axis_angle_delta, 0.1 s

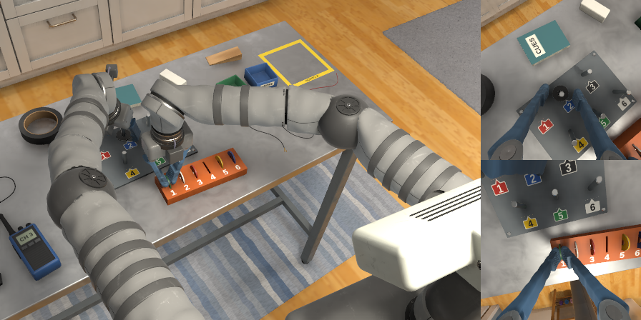R 604 108 42, 3 0 -100, 6 -100 0, 2. L 789 155 29, 34 -27 -90, -63 -78 0, 52. Camera -58 352 1005, 52 -34 -78, -44 -89 10

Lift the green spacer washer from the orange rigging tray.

right position: 0.0 0.0 1.0; gripper: 0.0
left position: 0.0 0.0 1.0
